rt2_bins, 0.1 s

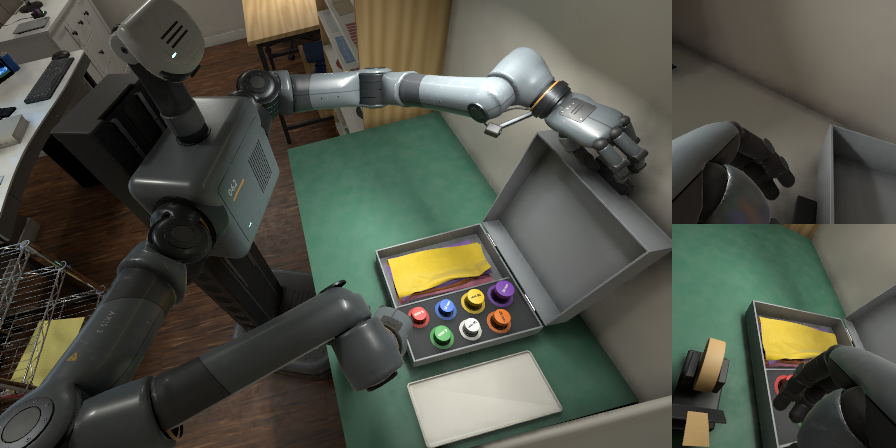R 440 -269 949, -5 -16 -99, 28 94 -17, 44, tips 17 17 124, 26 77 125, 6 77 125, -13 40 67. L 792 32 1137, 65 -14 -75, -43 75 -51, 41, tips 16 -18 124, 26 -76 125, 6 -76 125, -13 -40 67. Base. Camera 476 -449 1599, -22 55 -80, 97 19 -13

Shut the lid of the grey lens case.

0 128 128 128 128 128 128 138 128 128 128 128 128 128 128 128 128 128 128 128 127 128 127 128 128 128 145 128 128 128 128 128 128 128 128 128 128 128 128 128 128 128
